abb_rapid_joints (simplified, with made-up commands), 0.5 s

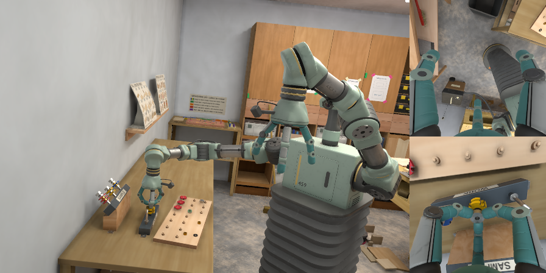R joints 55 68 -49 77 -143 116 146, 465 -559 78, 0 0 -100, 100 0 0, 17, tips 0 -17 131, 14 9 131, -13 9 131. L joints 132 0 -126 27 -103 151 -129, 563 113 504, 0 0 -100, 0 -100 0, 142, tips 0 82 147, 71 -41 147, -71 -41 147. Torso joints 412. Base. Camera 1254 513 711, -69 -69 -22, -72 69 10
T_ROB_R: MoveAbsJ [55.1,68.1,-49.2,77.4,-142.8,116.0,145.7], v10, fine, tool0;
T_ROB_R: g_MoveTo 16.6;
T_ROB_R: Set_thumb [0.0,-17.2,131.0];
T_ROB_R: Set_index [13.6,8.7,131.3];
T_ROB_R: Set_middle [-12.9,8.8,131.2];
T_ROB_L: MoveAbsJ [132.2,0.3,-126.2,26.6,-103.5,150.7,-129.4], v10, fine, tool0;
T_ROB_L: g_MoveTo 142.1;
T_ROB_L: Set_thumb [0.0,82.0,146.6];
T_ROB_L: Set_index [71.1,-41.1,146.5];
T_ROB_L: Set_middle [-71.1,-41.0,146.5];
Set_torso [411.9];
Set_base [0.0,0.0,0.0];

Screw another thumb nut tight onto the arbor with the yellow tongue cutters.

T_ROB_R: MoveAbsJ [53.4,67.5,-45.9,77.5,-145.3,118.4,165.0], v30, fine, tool0;
T_ROB_R: g_MoveTo 1.8;
T_ROB_R: Set_thumb [0.0,-9.2,126.0];
T_ROB_R: Set_index [1.5,0.7,123.3];
T_ROB_R: Set_middle [-4.1,-0.3,123.3];
T_ROB_L: MoveAbsJ [132.4,0.5,-125.9,27.1,-103.4,150.4,-128.9], v10, fine, tool0;
Set_base [-0.2,-0.1,0.0];
